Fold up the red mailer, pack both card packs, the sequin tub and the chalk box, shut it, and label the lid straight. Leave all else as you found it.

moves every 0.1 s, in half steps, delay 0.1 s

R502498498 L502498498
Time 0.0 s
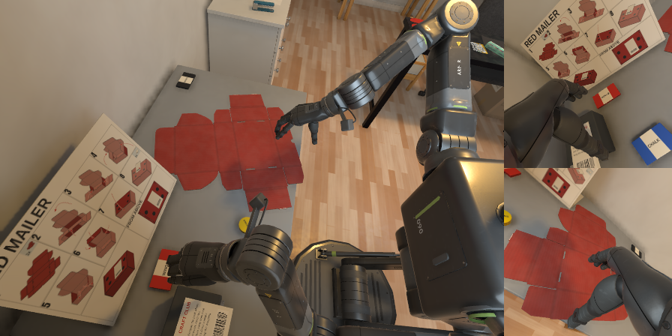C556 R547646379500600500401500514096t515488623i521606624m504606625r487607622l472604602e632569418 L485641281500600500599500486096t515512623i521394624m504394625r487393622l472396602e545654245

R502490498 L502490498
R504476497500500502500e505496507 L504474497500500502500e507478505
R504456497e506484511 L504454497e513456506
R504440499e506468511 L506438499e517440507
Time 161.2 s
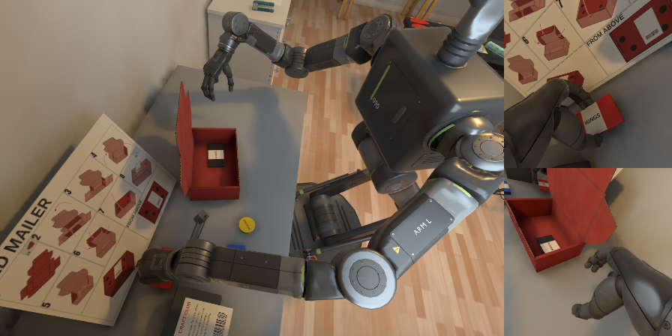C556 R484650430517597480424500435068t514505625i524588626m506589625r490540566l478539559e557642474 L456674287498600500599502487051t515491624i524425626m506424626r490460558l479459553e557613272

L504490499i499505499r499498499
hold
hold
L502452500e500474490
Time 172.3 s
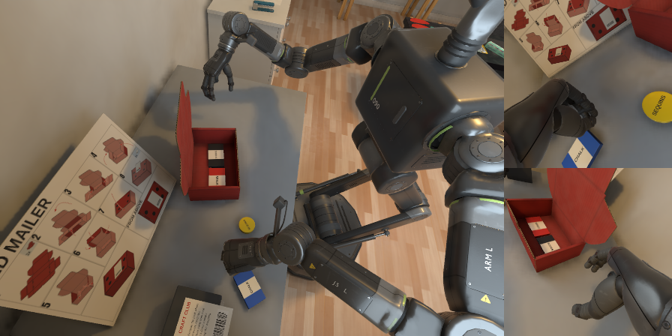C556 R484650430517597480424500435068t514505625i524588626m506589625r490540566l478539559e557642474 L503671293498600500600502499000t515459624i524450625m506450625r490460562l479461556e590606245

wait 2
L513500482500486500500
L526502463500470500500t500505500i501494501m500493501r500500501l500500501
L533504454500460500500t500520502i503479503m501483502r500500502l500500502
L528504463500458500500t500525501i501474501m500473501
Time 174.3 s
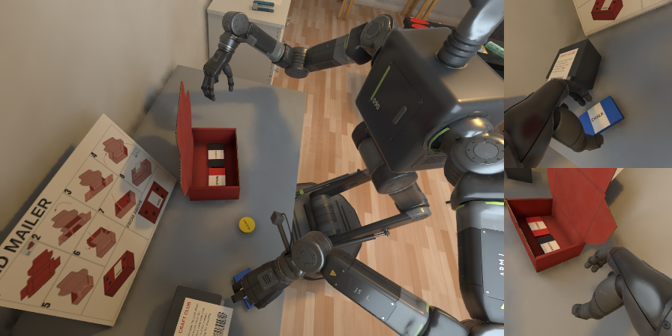C556 R484650430517597480424500435068t514505625i524588626m506589625r490540566l478539559e557642474 L514674276498600499588503547062t515492624i524415625m506415625r490459566l479461560e600606242

L495534497
L498532498500498500500
L502522500
Le494500503
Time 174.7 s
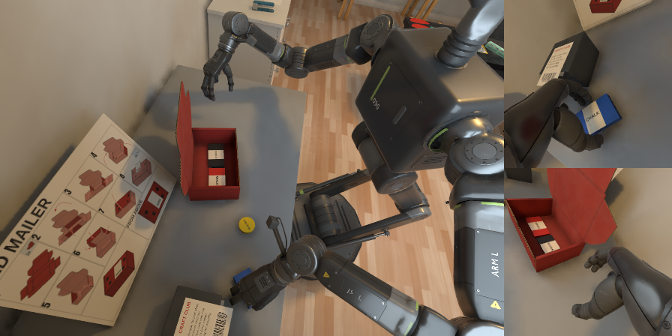C556 R484650430517597481424500435068t514505625i524588626m506589625r490540566l478539559e557642474 L513680275498600499587502548062t515492624i524415625m506415625r490459566l479461560e598609243

hold
Lt500496500i500503500m500503500
Lt500494500i500505500m500505500
L500498500m500505500
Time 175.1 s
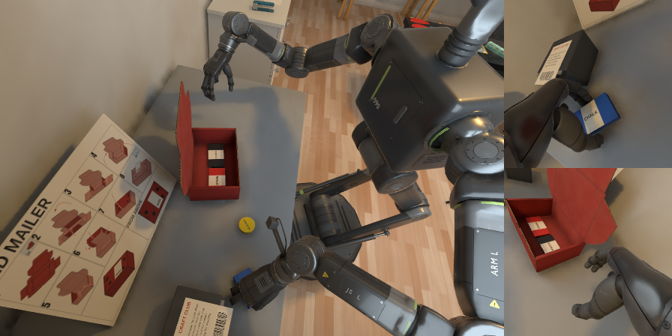C556 R484650430517597480424500435068t514505625i524588626m506589625r490540566l478539559e557642474 L513680276498600499587502548060t515491624i524416625m506417625r490459566l479461560e598609243

L500498500t500495500i500505500m500505500
Lt500496500i500505500m500505500
Lt500496500i500505500m500505500
Lt500499500i500501500m500501500
Lt500495500i500501500m500502499r500500499l500500499
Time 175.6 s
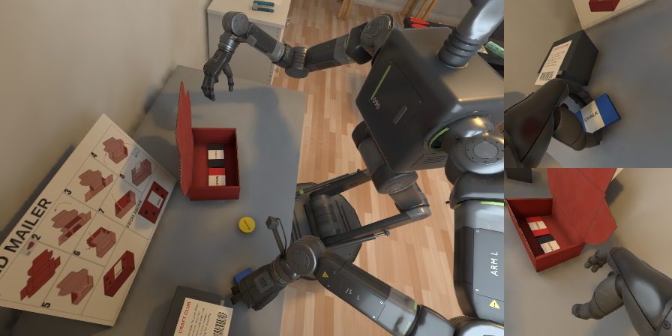C556 R484650430517597480424500435068t514505625i524588626m506589625r490540566l478539559e557642474 L513680275498600499587502548050t515487624i524422626m506422626r490459566l479461560e598609243

Lt501492500i499502500m500503499r500500497l500500497
hold
L500496500t501491499i500504499m500504499r500500497l501500497
L500490500i500505499r500500497l501499497
L500478500t500492499
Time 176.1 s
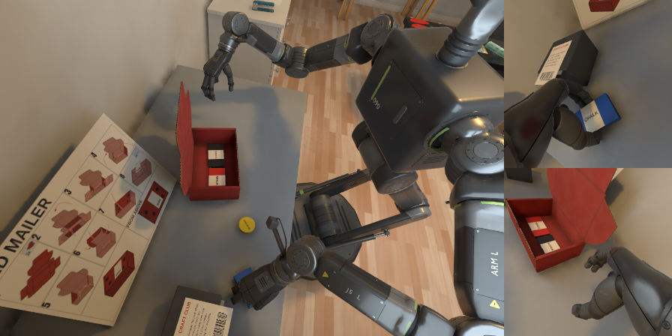C556 R484650430517597480424500435068t514505625i524588626m506589625r490540566l478539559e557642474 L513680276498600499587502548048t515486625i524422625m506423625r491459562l479461556e598609243

L502458500r499500497l500500498
L502446502r499500497l500500498
L502458502
hold
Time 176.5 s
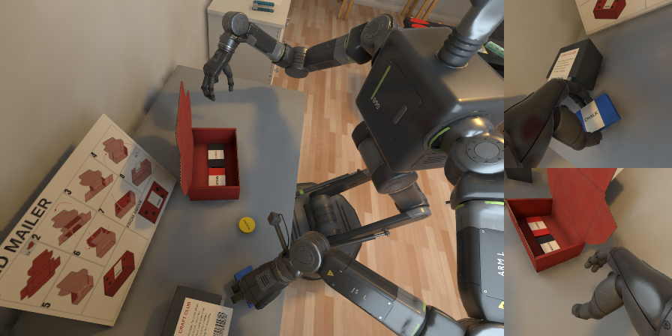C556 R484650430517597480424500435068t514505625i524588626m506589625r490540566l478539559e557642474 L513673276498600499587503548048t515486624i524423625m506423625r490460559l479460553e599606243

Lr500499499l500499499
L500498500
hold
L500472500
L502430500
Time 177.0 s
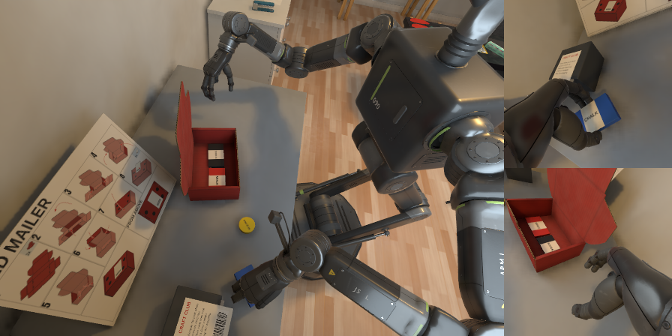C556 R484650430517597481424500435068t514505625i524588626m506589625r490540566l478539559e557642474 L513672275498600499587502548048t515486624i524423625m506423625r490459558l478459552e599606242

L499394506
L498384521500502500500e491464495
L488402547500506500500
L479434577500510500500
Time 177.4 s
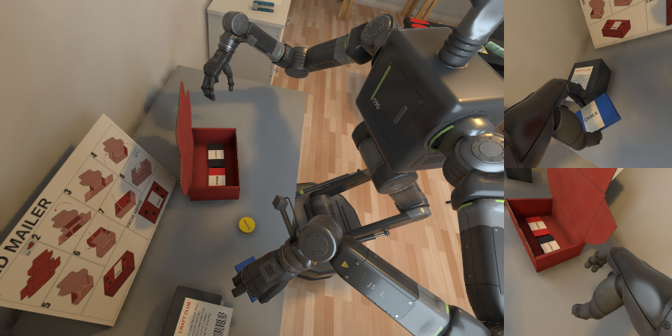C556 R484650430517597481424500435068t514505625i524588626m506589625r490540566l478539559e557642474 L513653278498600499588503548048t515486624i524423625m506423625r490459558l478459552e599601241

L469468603500514498500
L467488613500516498500
L465496616500518500500
L467498615500518500500e413516550
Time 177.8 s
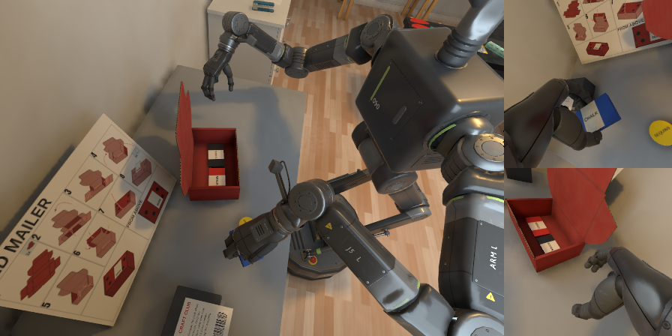C556 R484650430517597481424500435068t514505625i524588626m506589625r490540566l478539559e557642474 L507647297498600499592502540048t515486624i524423625m506423625r490459558l478459552e585602246

L469498615500518500500e414510555
L467496615500520502500e417508561
L467498615502520502500e422512564
L469498613502520500500e427512570
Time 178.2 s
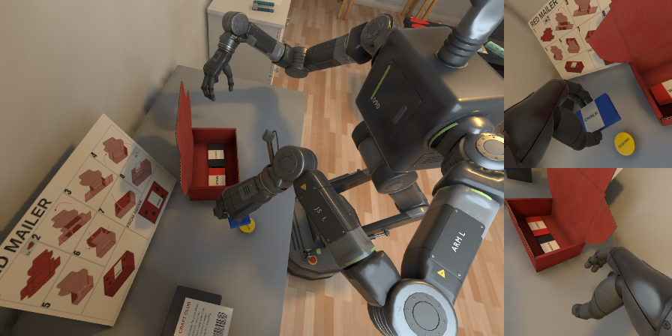C556 R484650430517597481424500435068t514505625i524588626m506589625r490540566l478539559e557642474 L500647319498600499596502527048t515486624i524423625m506423625r490459558l478459552e569605257

L469498613500520500500e430508575
L467498615500518502500e433506581
L469498613500516502500e437504584
L469498615500514500500e441504591
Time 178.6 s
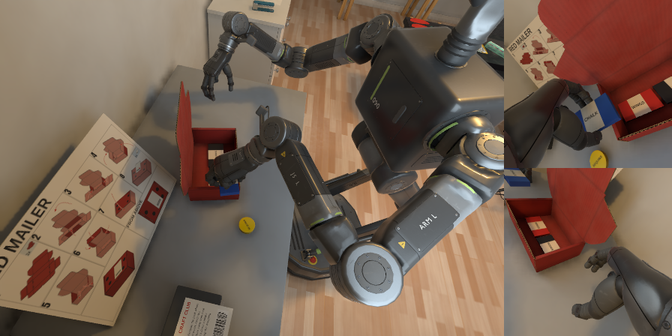C556 R484650431517597481424500435068t514505625i524588626m506589625r490540566l478539559e557642474 L493647344498600500599502514048t515486624i524423625m506423625r490459558l478459552e552607275

L467496613500512500500e447500594
L467496613e453498602
L469502611e459500604
L470512609e468504607
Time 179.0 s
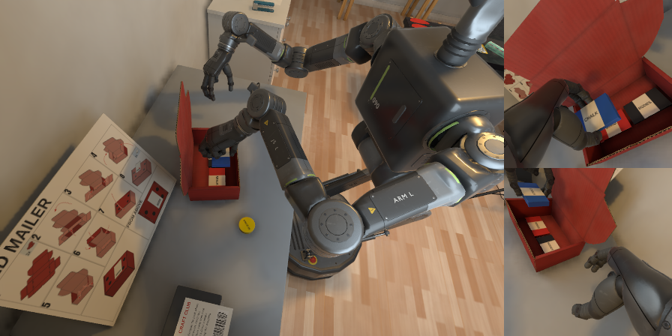C556 R484650431517597480424500435068t514505625i524588626m506589625r490540566l478539559e557642474 L487647364499600499600501509048t515486624i524423625m506423625r490459558l478459552e544606290

L476538594e480516595
L483570564e496534568
L491598532e507548539
L498610511e514554520
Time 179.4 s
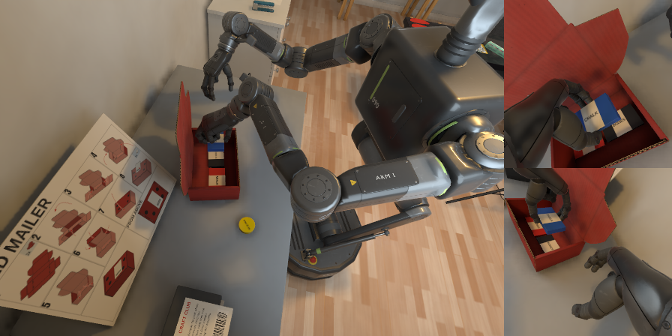C556 R484650431517597480424500435068t514505625i524588626m506589625r490540566l478539559e557642474 L482657381499600499600501509048t515486624i524423625m506423625r490459558l478459552e540609308

L502600500e516550511
L504584497e516542507
L504556497t501496500i500502500m500502500r500499500
Lt501500500i500501500m500501500r500500499
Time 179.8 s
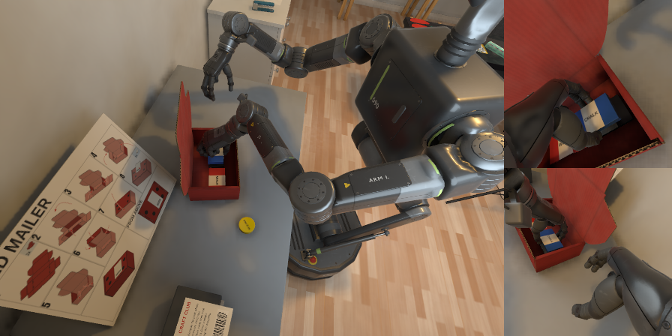C556 R484650430517597480424500435068t514505625i524588626m506589625r490540566l478539559e557642474 L482675381498600500600502509048t515486624i524423625m506423625r490459558l478459552e542618312

L502506498t500501500i500499500m500499500r500501500
Lt500501500i500498500m500498500r500501500
Lt500502500i500497500m500497500
Lt500503500i500497500m500497500
Lt500507500i500492500m500492500r500500503l500501502
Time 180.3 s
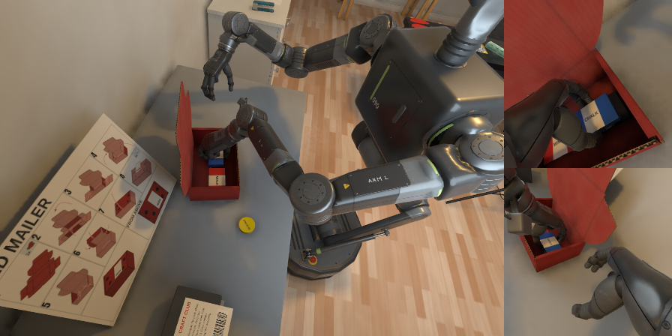C556 R484650431517597480424500435068t514505625i524588626m506589625r490540566l478539559e557642474 L482677381498600500600502509053t515488625i524420625m506420625r490459558l478459552e543620312

Lt500505500r500500504l500501504
Lr500501504l500501503
Lr500502503
Lr500501503l500500502
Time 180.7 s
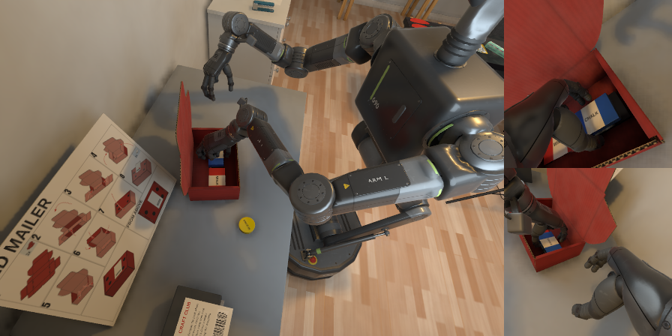C556 R484650431517597480424500435068t514505625i524588626m506589625r490540566l478539559e557642474 L482677381498600500600502509066t515494625i524413625m506413625r490461562l478460556e543620312

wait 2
Lr500499501l501500502
Lr500499501
L502496498r500499501
Lr500500501l500500501
Lr500500501
L502498498
hold
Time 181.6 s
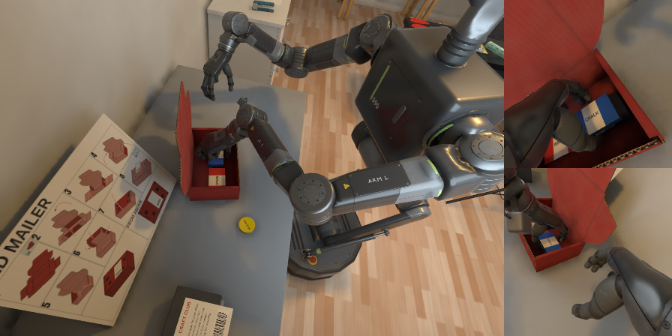C556 R484650431517597480424500435068t514505625i524588626m506589625r490540566l478539559e557642474 L482677381498600500600502509066t515494625i524413625m506413625r490460566l479460559e543620312

hold
L502454500
L504408499
L502376498e482440487
L507380491t500499500i500501500m500501500e483440483
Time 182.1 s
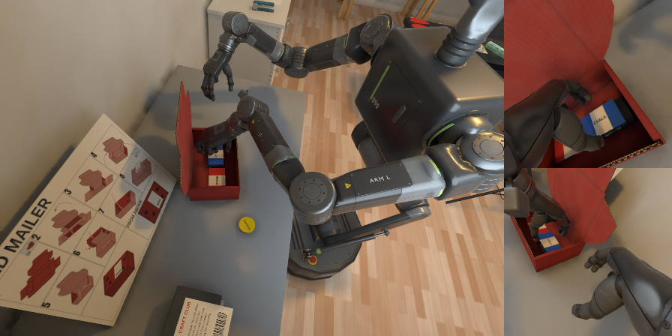C556 R484650431517597480424500435068t514505625i524588626m506589625r490540566l478539559e557642474 L482667381498600500600502509066t515494625i524413625m506413625r490460566l479460559e542617311

L517392467t500496500i500502500m500502500r500500499e490448463
L530414440500498500500t500499500i500501500m500501500r500499500e502464439
L542448414500494500500r500499500e516480416
L549478398500490500500r500500501
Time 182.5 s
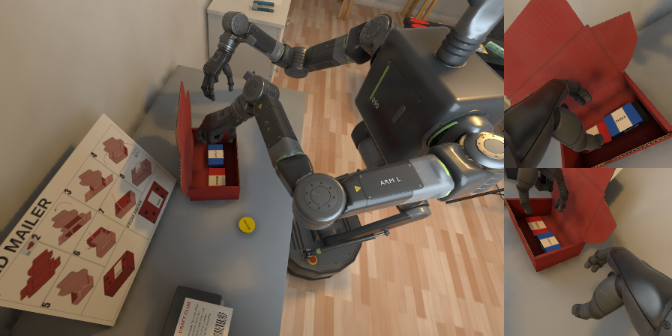C556 R484650431517597480424500435068t514505625i524588626m506589625r490540566l478539559e557642474 L485648374497600500600503510063t515492625i524414625m506414625r490460566l479460559e540607303

L554498389500484498500
L554502389500480498500
L552504390500478498500e546504413
L552502390500478500500r500500499e552500412
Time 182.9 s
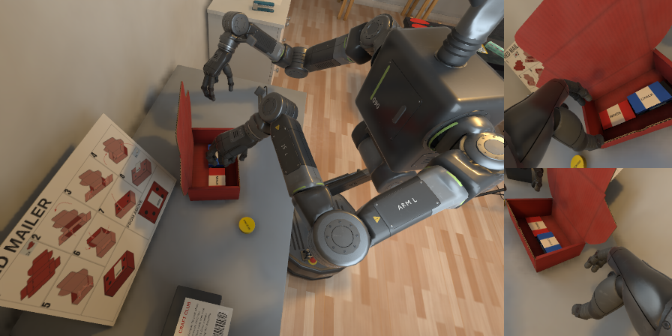C556 R484650430517597480424500435068t514505625i524588626m506589625r490540566l478539559e557642474 L495647353497600500598503520064t515493625i524414625m506414625r490460567l479460559e546608286

L554504389500478500500e556500415
L554506391500478498500e563502418
L552518391500478498500e570504423
L548532400500480498500
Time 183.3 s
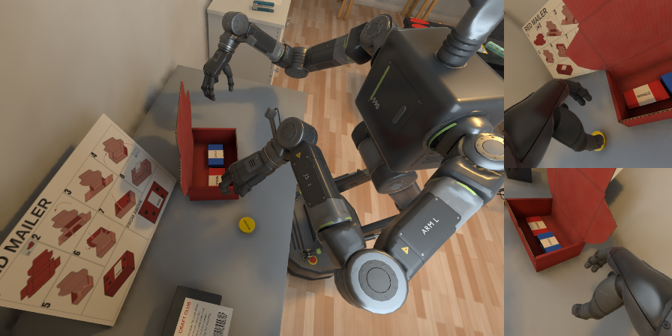C556 R484650431517597480424500435068t514505625i524588626m506589625r490540566l478539559e557642474 L505648332497600500594502534064t515493625i524414625m506414625r490460566l479460559e557608269

L536564427500484498500
L523584455500486500500
L511588480
L505572493498496500500e511528502
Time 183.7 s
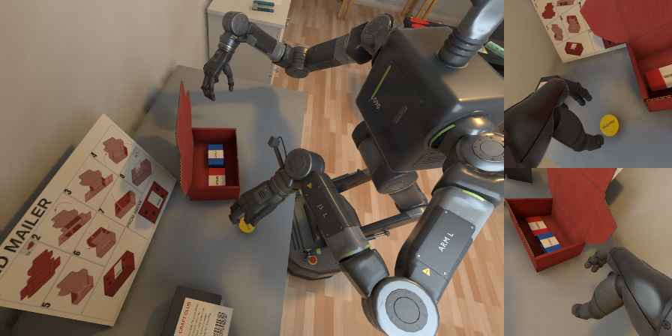C556 R484650430517597480424500435068t514505625i524588626m506589625r490540566l478539559e557642474 L511662319498600500590502544064t515493625i524414625m506414625r490460566l479460559e570614259

L502542500
hold
hold
hold
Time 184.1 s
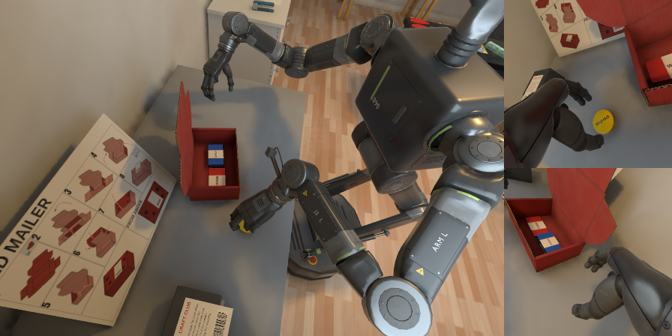C556 R484650430517597480424500435068t514505625i524588626m506589625r490540566l478539559e557642474 L511668319498600499589502545064t515493625i524414625m506414625r490460566l479460559e570616260

L500530500
L498562500
L500570500
L500546500
L502522500
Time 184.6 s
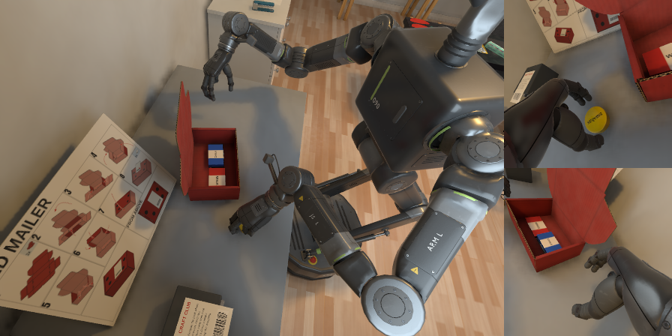C556 R484650430517597480424500435068t514505625i524588626m506589625r490540566l478539559e557642474 L511677319498600499589502545064t515493625i524414625m506414625r490460566l479460559e571620261

hold
hold
Lt500498500i500503500m500503500
Lt500496500i500505500m500505500
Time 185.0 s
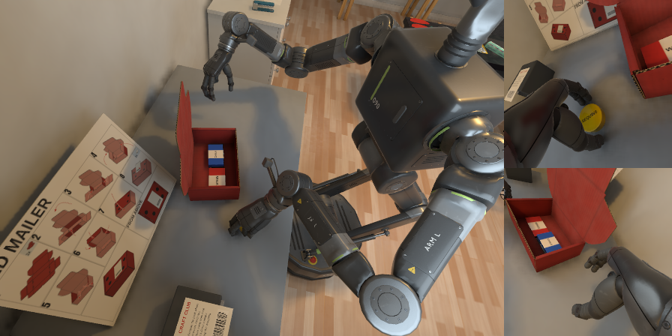C556 R484650430517597480424500435068t514505625i524588626m506589625r490540566l478539559e557642474 L511680319498600499589502545064t515493625i524414625m506414625r490460566l479460559e572622261

Lt500496500i500505500m500505500
Lt500496500i500505500m500505500
Lt500496500i500505500m500505500
Lt500496500i500505500m500505500
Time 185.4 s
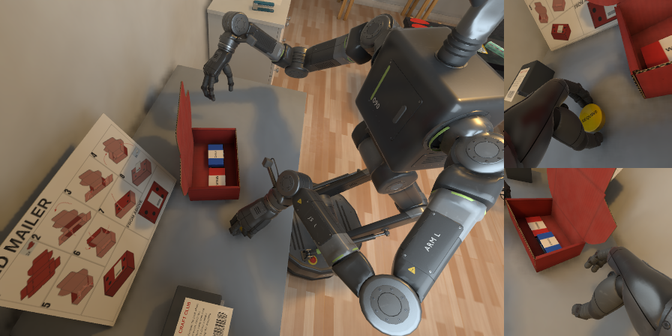C556 R484650430517597480424500435068t514505625i524588626m506589625r490540566l478539559e557642474 L511680319498600499589502545053t515488625i524420625m506420626r490460566l479460559e572622261

Lt500496500i500505500m500505500
Lt500496500i500505500m500505500
Lt500501500i500501500m500506500
Lt500496499i499501499m500501499
Lt500491499i499502500m500502499r500500497l500500498
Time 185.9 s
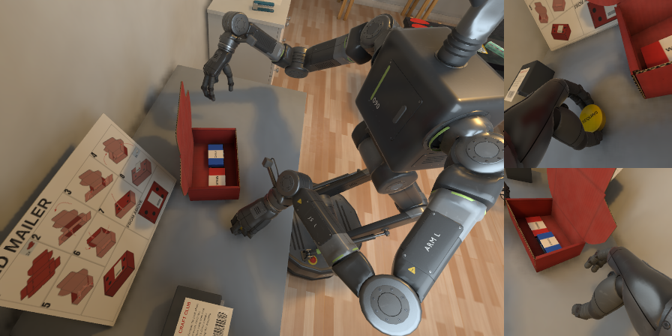C556 R484650430517597480424500435068t514505625i524588626m506589625r490540566l478539559e557642474 L511680319498600499589502545046t515487625i524425625m506427626r490460566l479460559e572622261

Lm500501499
Li500504500m500504499r500500497l501500497
L502496500i500505499r500500497
L502494500r500500497l501499498
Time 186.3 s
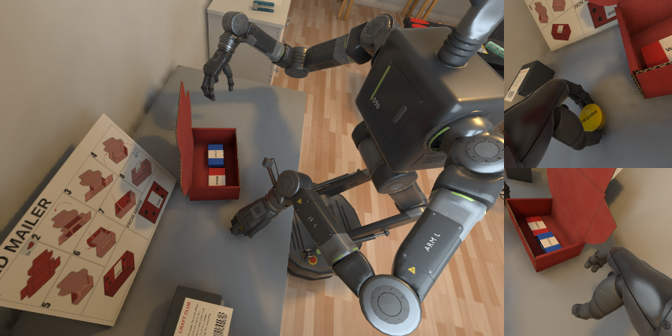C556 R484650430517597480424500435068t514505625i524588626m506589625r490540566l478539559e557642474 L511680319498600499589502545044t515485624i524425626m506425625r490460562l479460556e572622261

L502488500r500500497l500500498
L502480498
L502460498r500499498l500500498e493478493
L502446498
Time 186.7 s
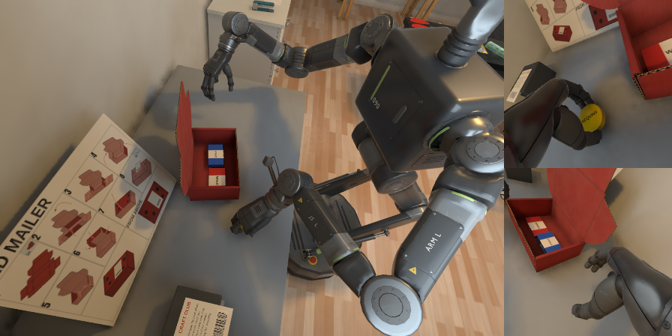C556 R484650430517597480424500435068t514505625i524588626m506589625r490540566l478539559e557642474 L511678319498600499589502545044t515485624i524426625m506426625r490460559l479460554e572621261

L500456500
Lr499499499l500499499
hold
hold
